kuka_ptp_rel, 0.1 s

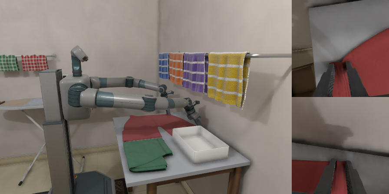R joints 83 13 -94 38 73 -52 31, 954 -195 819, 55 0 -83, 1 -100 0, 24. L joints 88 23 -97 60 82 -70 41, 832 197 817, 26 1 -97, 1 -100 0, 27. Torso joints 616. Base. Camera 222 -1350 1392, 23 94 -24, 97 -24 0

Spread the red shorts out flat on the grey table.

R: PTP_REL {A1 0.01, A2 -0.33, A3 -0.08, A4 -0.33, A5 -0.16, A6 -0.04, A7 0.03}
R: GRIP(18.4)
L: PTP_REL {A1 -0.07, A2 -0.08, A3 0.05, A4 -0.09, A5 -0.03, A6 0.09, A7 0.02}
L: GRIP(23.2)
